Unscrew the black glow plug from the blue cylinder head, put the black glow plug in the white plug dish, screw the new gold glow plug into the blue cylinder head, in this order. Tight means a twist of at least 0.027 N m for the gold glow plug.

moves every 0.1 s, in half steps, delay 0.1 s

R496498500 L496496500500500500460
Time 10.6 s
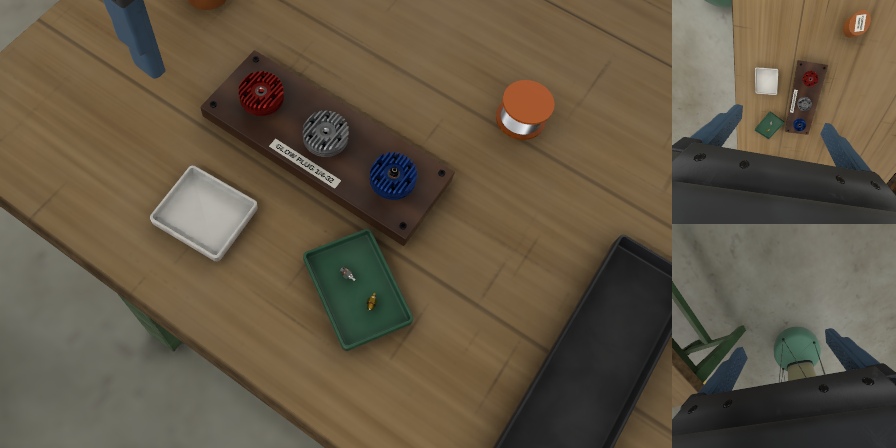C565 R382602204500600500435500424110e282566129 L480599333500600500565500576110e412581433

L502500500500512500460
L512510499500530500460
L527520497500556500500
L539530495500580500500
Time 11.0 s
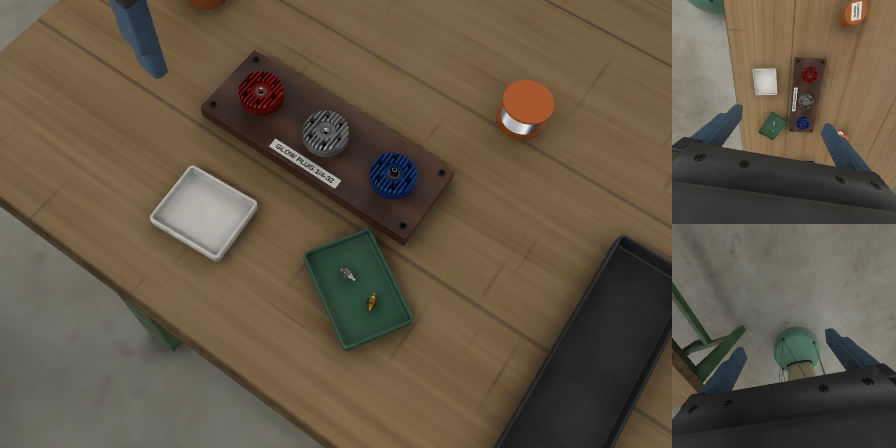C565 R382602204500600500435500424110e282566129 L482600333500600500575500566110e412581433

L545536495500592498500
L547540496500596498500
L545538495498598498460
L545536495498598500460
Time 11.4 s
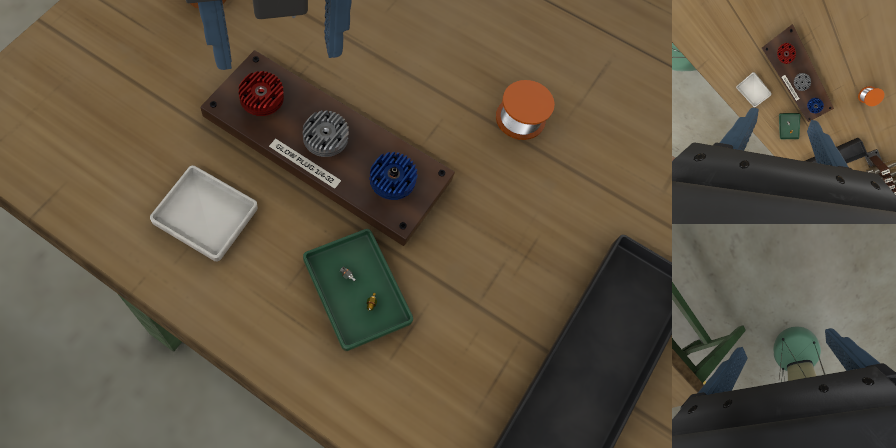C565 R382602204500600500435500424110e282566129 L492609332499600500600500506060e415580430

L545536497500596498465
L545538495500596498500e522482468
L545540495500598498500e522478466
L543538495500596498500e522482466
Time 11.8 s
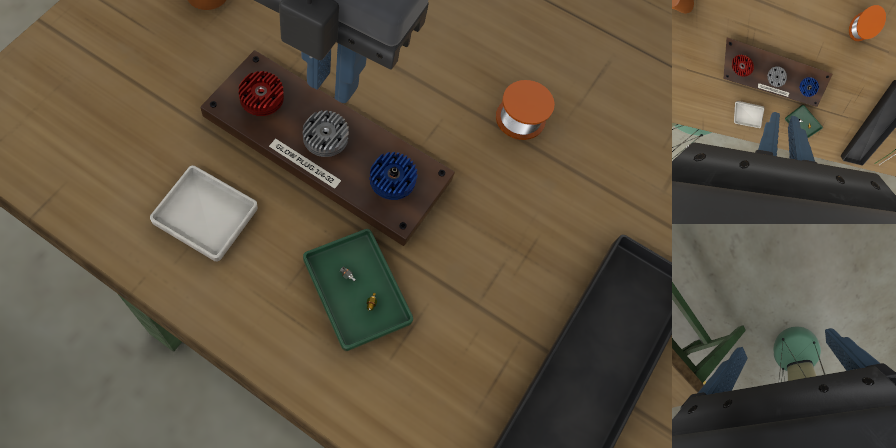C565 R382602204500600500435500424110e282566129 L502618331499600500580501440014e418579426

L541540497500596498500e522488466
L541544497498598500500e527490461
L539544497498596500500e525492463
L537550496500598498500e525494463
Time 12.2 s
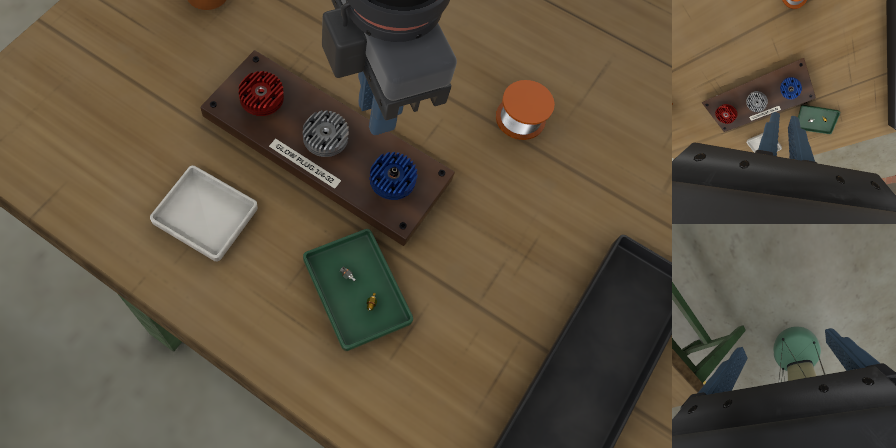C565 R382602204500600500435500424110e282566129 L512627330499600500524500403014e421577421

L522552499500586498500e524510469
L508548499500570500500e516526482
L500540500498550500500e514530488
L498528500498534498500e511524489
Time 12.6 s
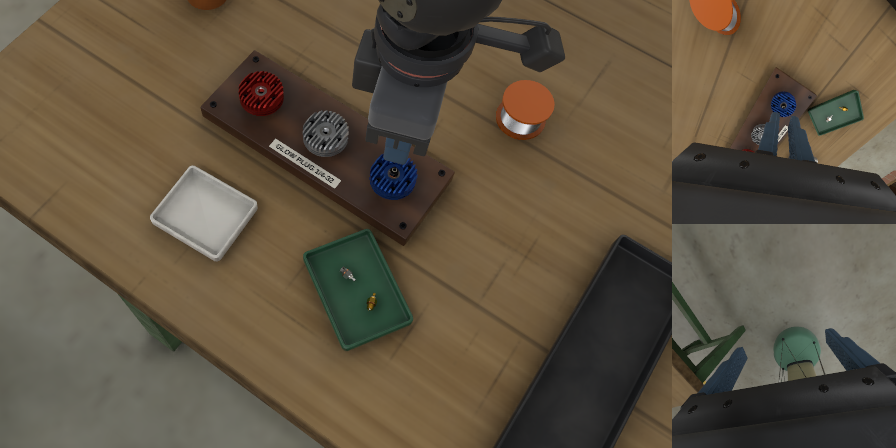C565 R382602204500600500435500424110e282566129 L516638330499600500467500406014e424579418

L498512500500520498500
L496506502
L496498500500504500500
hold
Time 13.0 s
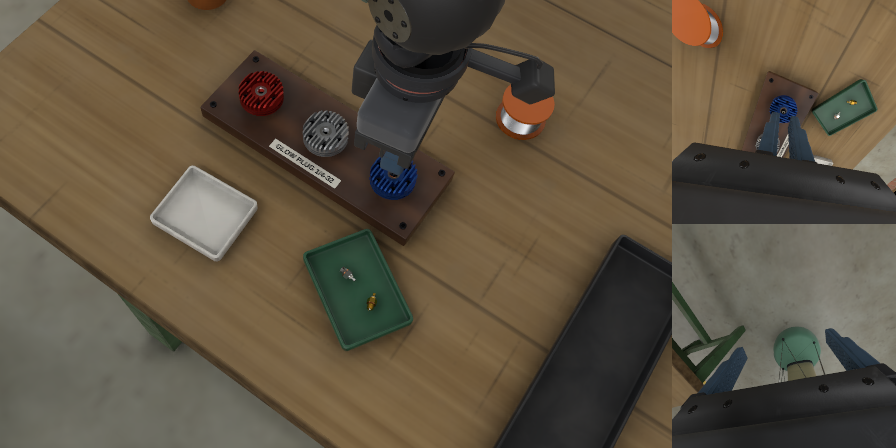C565 R382602204500600500435500424110e282566128 L516642330500600500455500411014e424583418

L498496500
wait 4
L496494500
L494492499
L494492499
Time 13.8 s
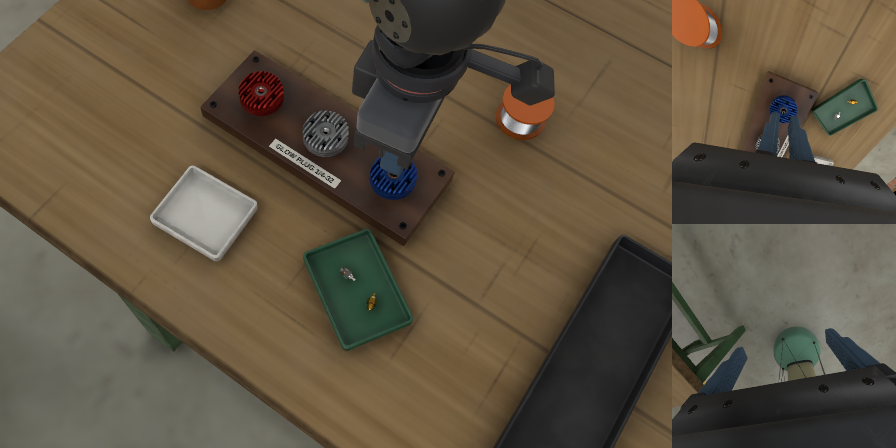C565 R382602204500600500435500424110e282566128 L516642330500600500455500411014e424583418

hold
hold
hold
L496502502500504500500
L496508502500508500500
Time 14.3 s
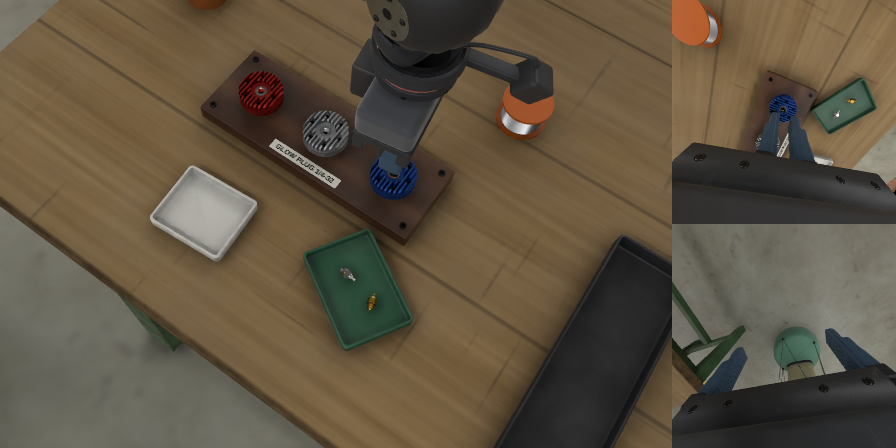C565 R382602204500600500435500424110e282566128 L516641330500600500455500411014e424583418

L498518502500514500500
L498522500500516500500
L498520502500512500500
L496516502
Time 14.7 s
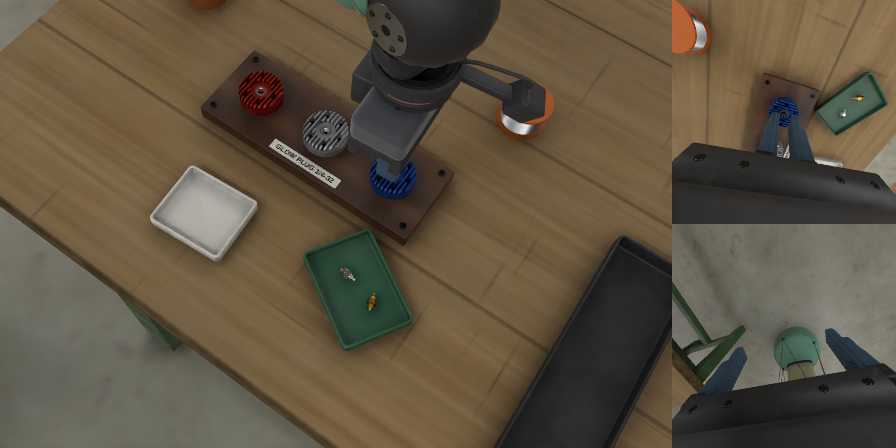C565 R382602204500600500435500424110e282566129 L516646330499600500446500416014e424584418

L496510500
L496504500
hold
L498498500
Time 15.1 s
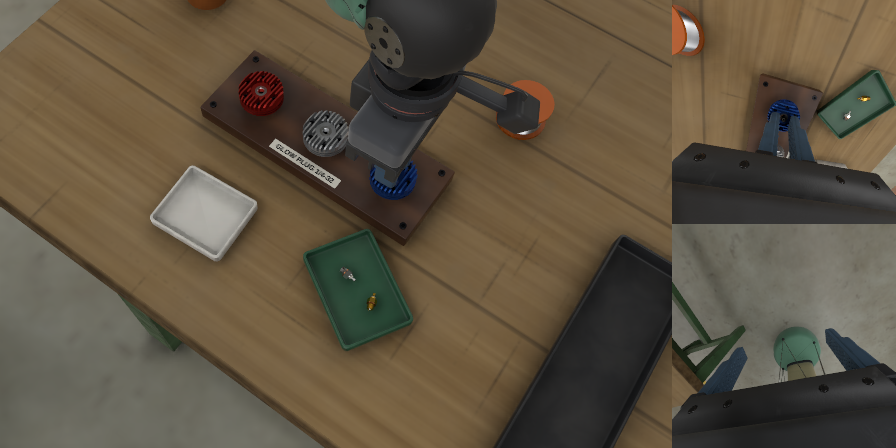C565 R382602204500600500435500424110e282566128 L516649330499600500446500416014e424585418

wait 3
L498500500
hold
hold
L498500500500502500486
hold
hold
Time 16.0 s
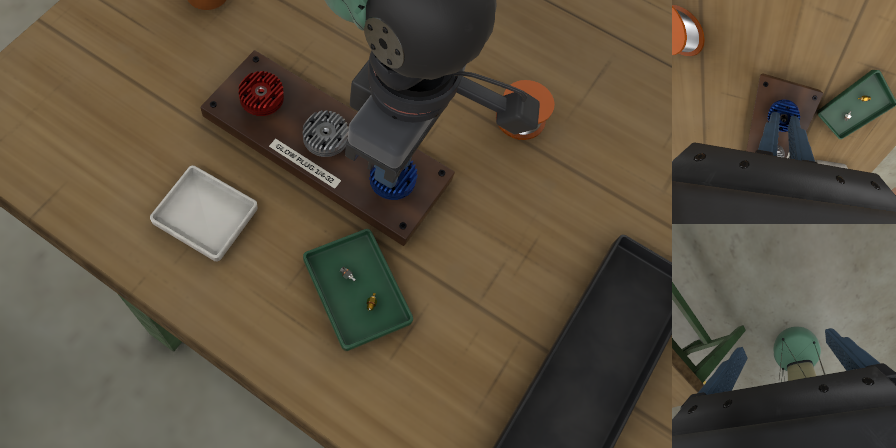C565 R382602204500600500435500424110e282566129 L516649330499600500445500416010e424585418

hold
L496498500500486500500
L496498500500464500500
L498498500500434500500e505492489
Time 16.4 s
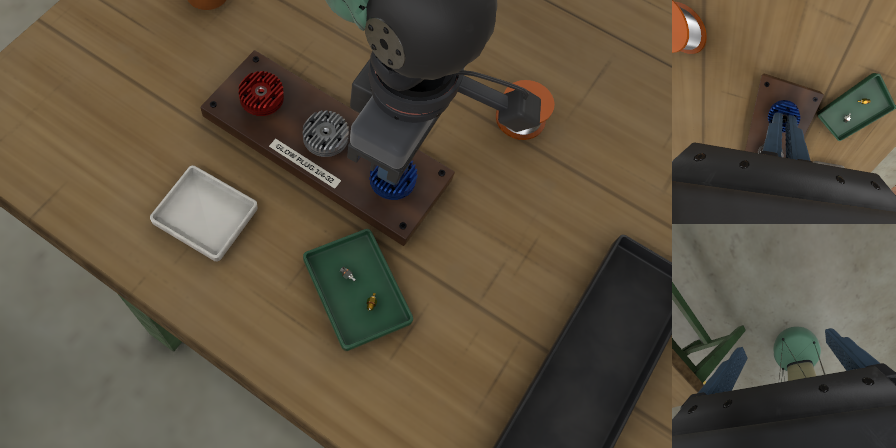C565 R382602204500600500435500424110e282566129 L516649330499600500451500413007e424585418

L498496500500408500500
L498496500500392498500
L498498500500386498500e508494487
L496496502500386500500
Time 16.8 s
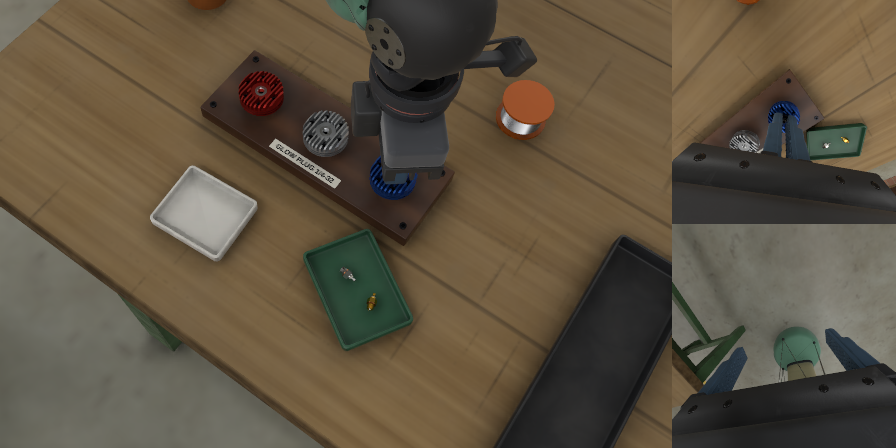C565 R382602204500600500435500424110e282566129 L516649330500600500516500401007e424585418

L496496502500386500500
L496498502500386500500e510494485
L496498502500386500500
L496498502500384500500
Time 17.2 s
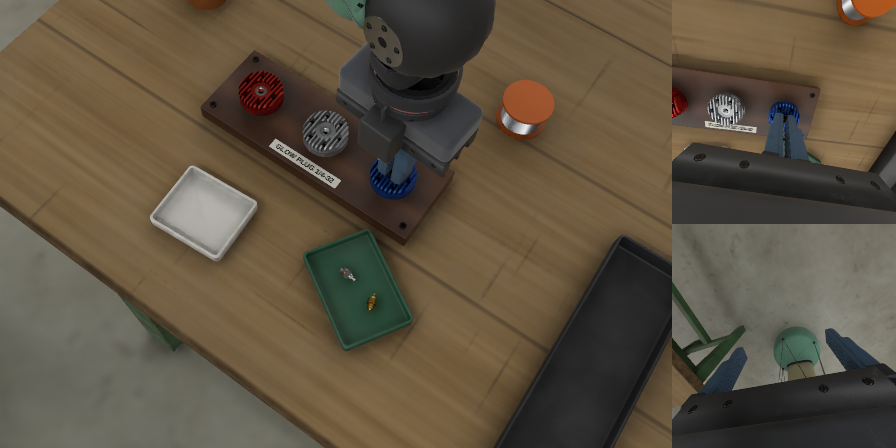C565 R382602204500600500435500424110e282566129 L516648330500600500583499444005e424584418

L496498502500386502500e510494483
L496498502500384502500
L496498502502384500500
L496498502502386500500e512494481
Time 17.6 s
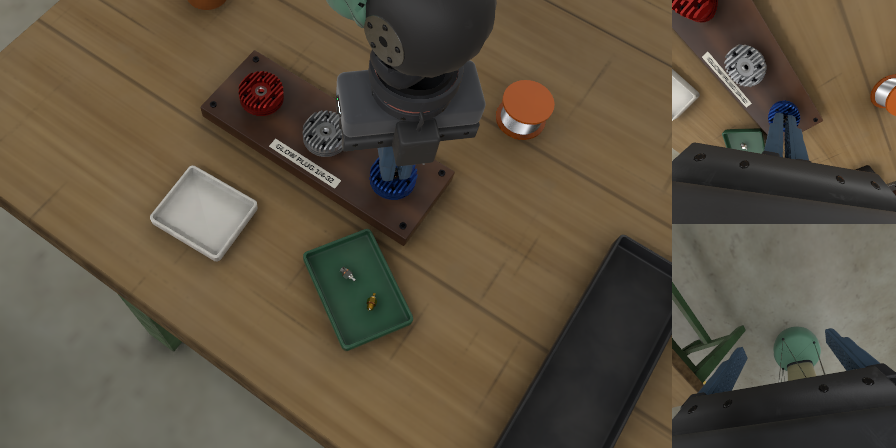C565 R382602204500600500435500424110e282566129 L516648330500600499597500523005e424583418

L496498502500384502500
L496498502500386500500e510490483
L496498502500384500500
L494498501500384500500
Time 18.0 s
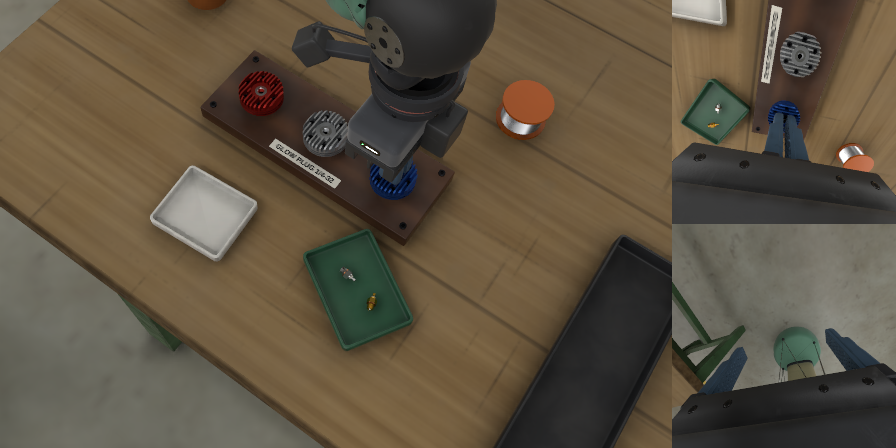C565 R382602204500600500435500424110e282566129 L516648330501600500550500587005e424583418

L494498501500384502500e510492483
L494498501500386502500
L494498501500384500500
L494500501500386500500e510498485
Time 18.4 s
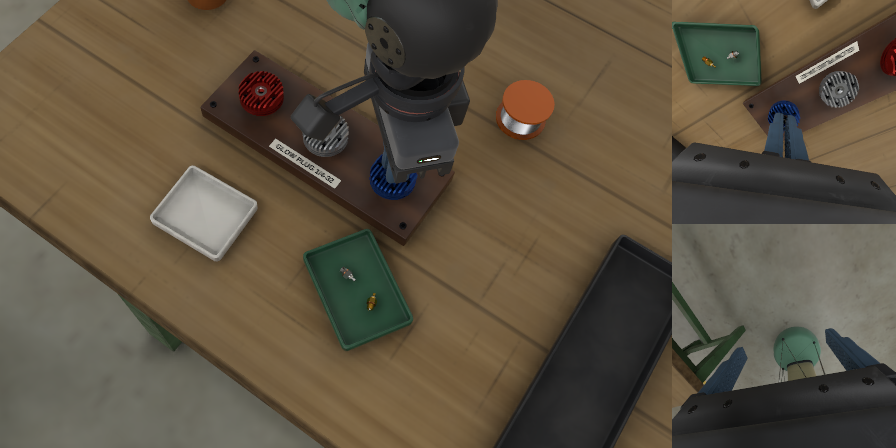C565 R382602204500600500435500424110e282566129 L516648330500600500470500595005e424582418

L494500501500384502500
L494500501500384502500e510492483
L494500501500384500500
L494500499500386500500e510492483
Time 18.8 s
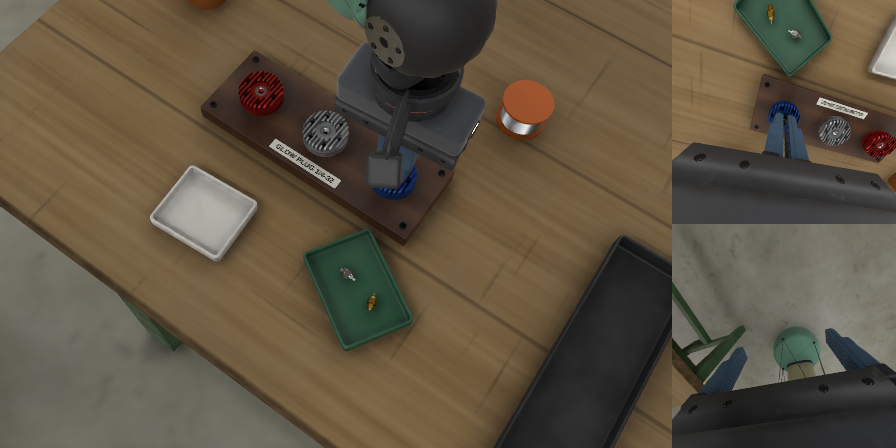C565 R382602204500600500435500424110e282566129 L516648330500600500409500542005e424582418

L496498500500388502500
L496498500500386502500
L496496500500400500500e510490483
L496496502500438500500
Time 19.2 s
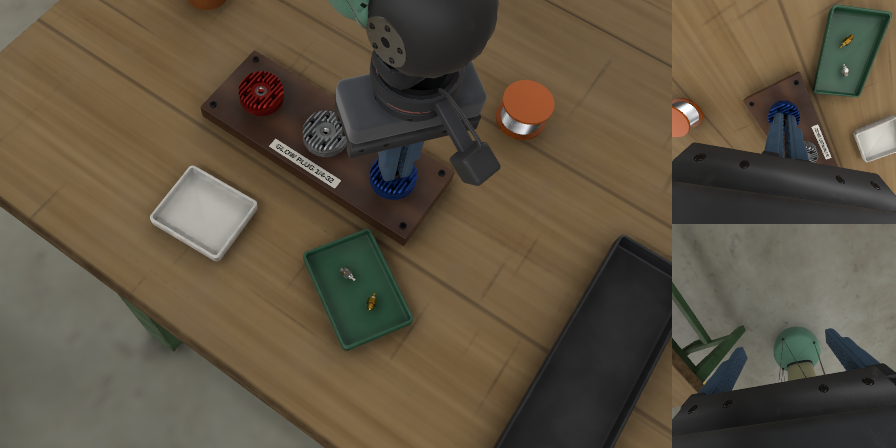C565 R382602204500600500435500424110e282566129 L516648330500600500407500464005e424582418

L496496502500478500500
hold
L496496500
L496496500500500500510
L496496500500500500508
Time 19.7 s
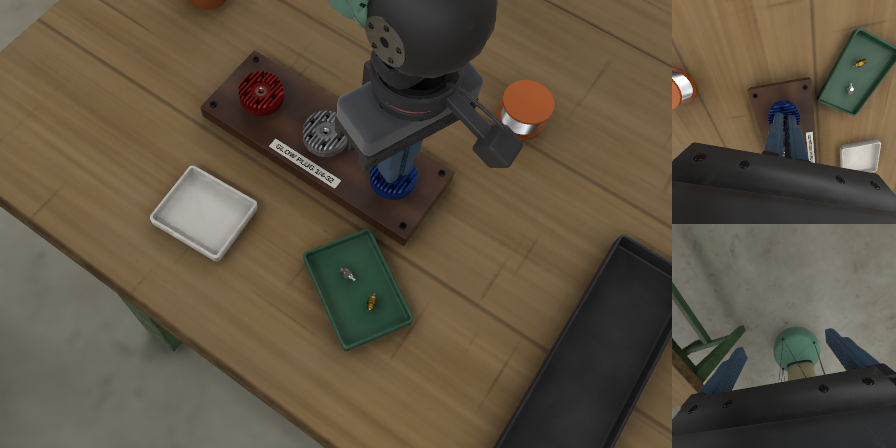C565 R382602204500600500435500424110e282566129 L516648330500600500415500448005e424581418

hold
hold
L496496500500508500500
L496496500500530500500e512512485
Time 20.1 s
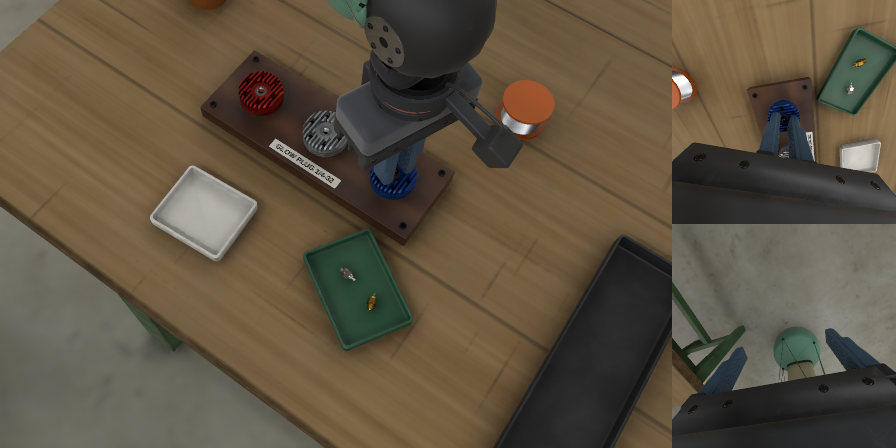C565 R382602204500600500435500424110e282566129 L516648330500600500414500448013e424581418

L498496502500556500500
L498496502500586500500
L498494500500606500500
L496496500500614500500e508496487
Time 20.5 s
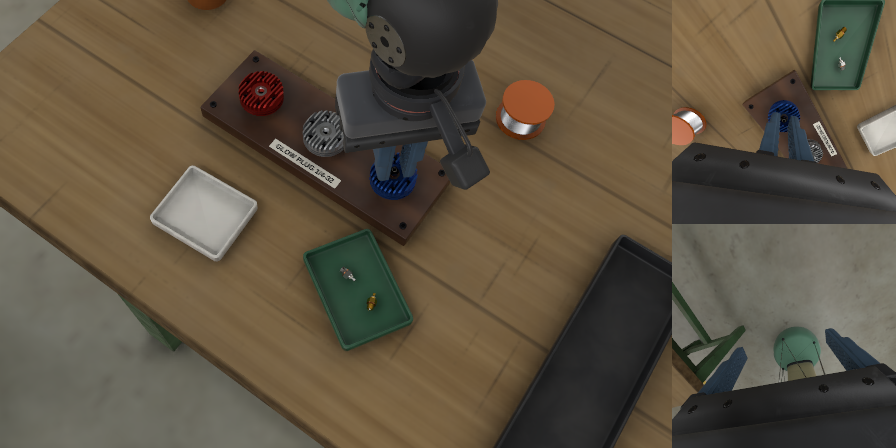C565 R382602204500600500435500424110e282566129 L516648330500600500400500492013e424584418

L498494500500618500500
L498494500500620500500
L496496500500616500500e510500485
L496498500500616500500
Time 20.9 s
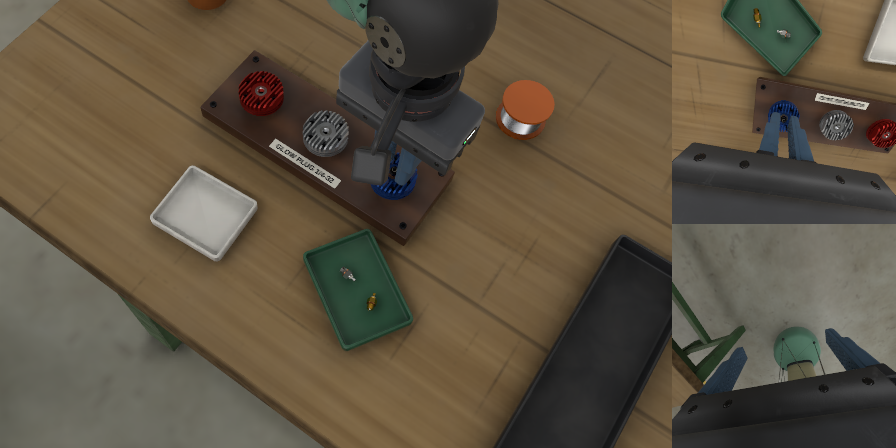C565 R382602204500600500435500424110e282566128 L516648330500600500427500569013e424584418

L498494500500618500500e508496487
L498496502500616500500
L498494500500618500500e508496487
L496498500500618500500
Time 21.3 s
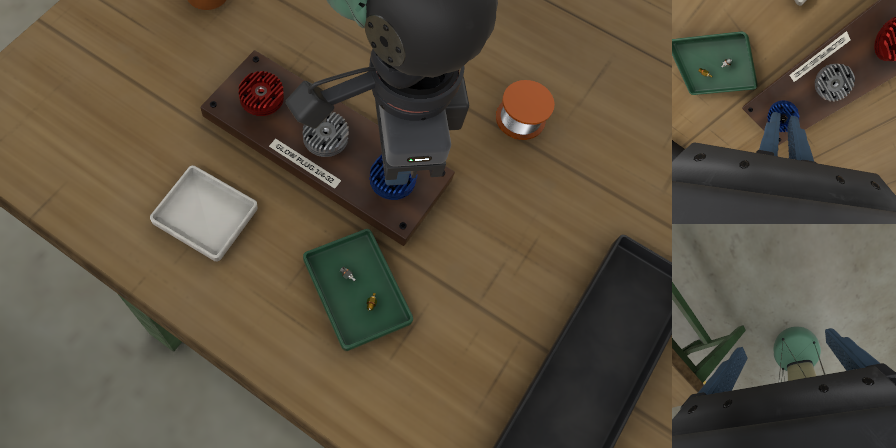C565 R382602204500600500435500424110e282566129 L516648331500600500503500600013e424585418

L496494498500616500500
L496496500500616500500e508496487
L498496500500618500500
L498494500500616500500
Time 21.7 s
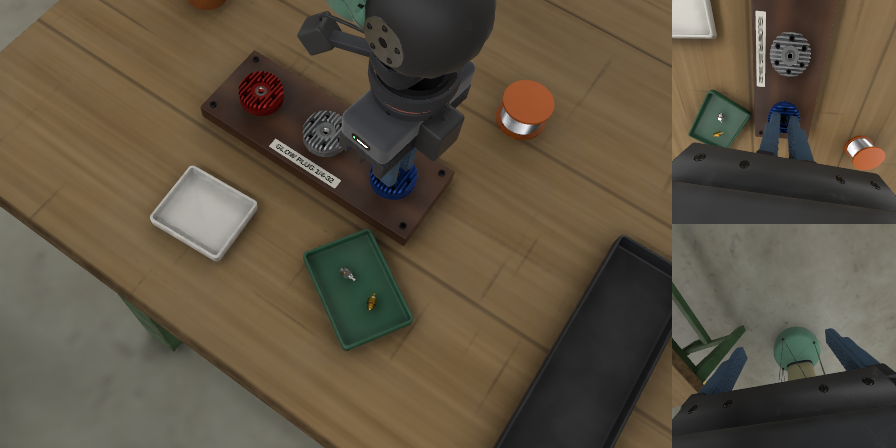C565 R382602204500600500435500424110e282566129 L516649330500600500576500565013e424585418

L496496500500616500500e510500485
L496496502500616500500
L496496500500618500500e508494487
L496496500500616500500
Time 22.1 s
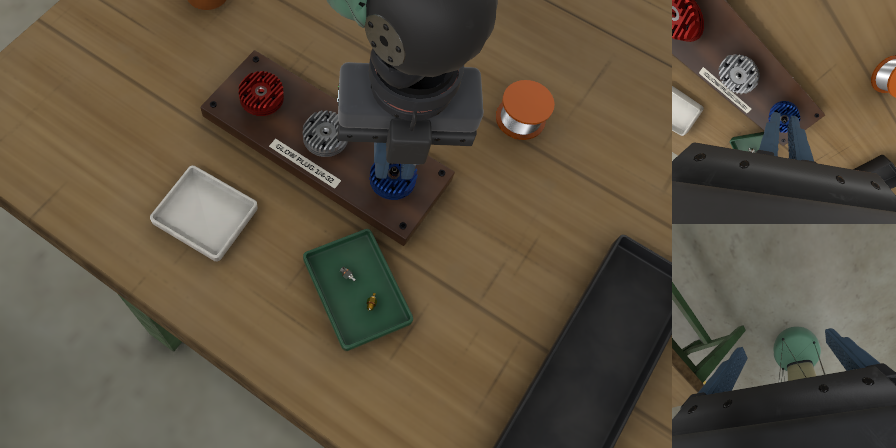C565 R382602204500600500435500424110e282566129 L516648330500600500599500486013e424585418

L498494500500616500500
L498498502500618500500e508498487
L498496500498618500500
L496494500498616498500
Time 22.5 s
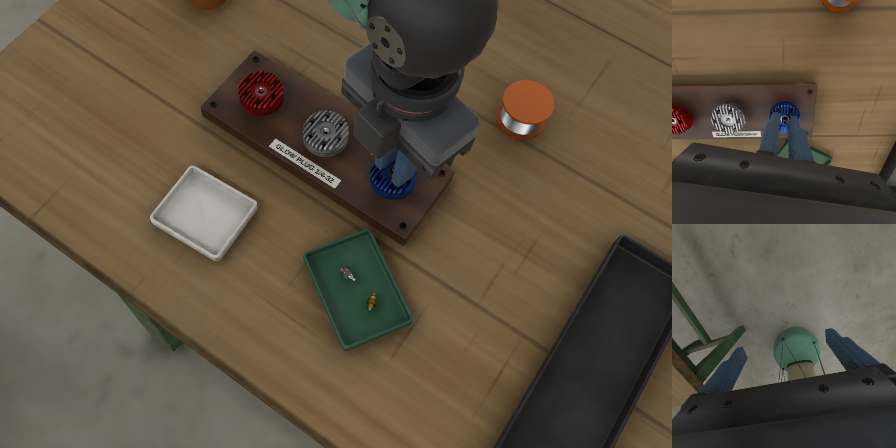C565 R382602204500600500435500424110e282566128 L516648330499600500556500417013e424585418

L496496500500616498500e510498485
L498496500500618500500
L498496500500618500500
L496502502500610500500e510496485
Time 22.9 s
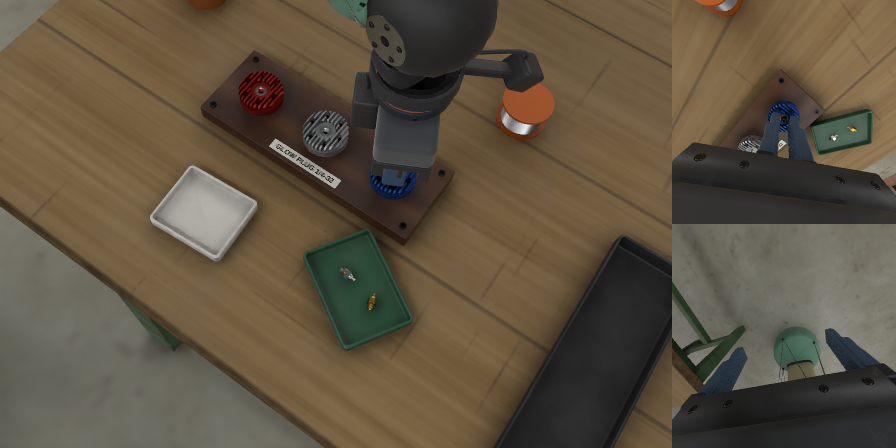C565 R382602204500600500435500424110e282566129 L516648330499600500477500403013e424586418

L496500502500576500500
hold
R498498500 L498500500500506500500
hold
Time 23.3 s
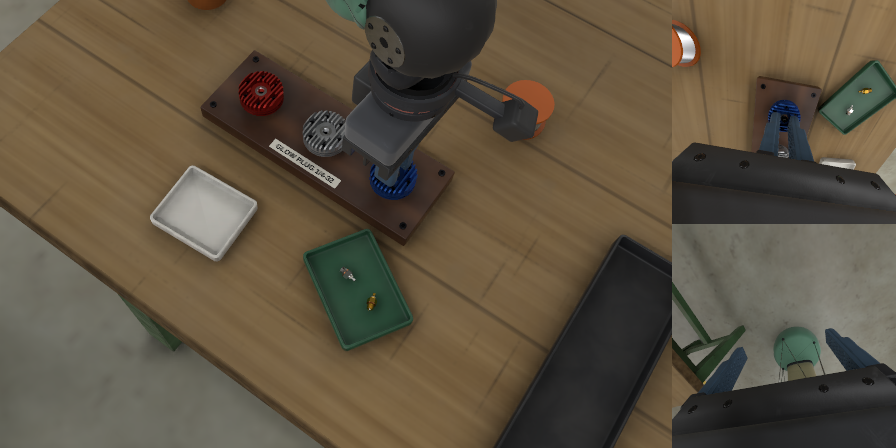C565 R382602204500600500435500424110e282566129 L516649331499600500437500422013e424585418

hold
L498498498500498500487
hold
hold
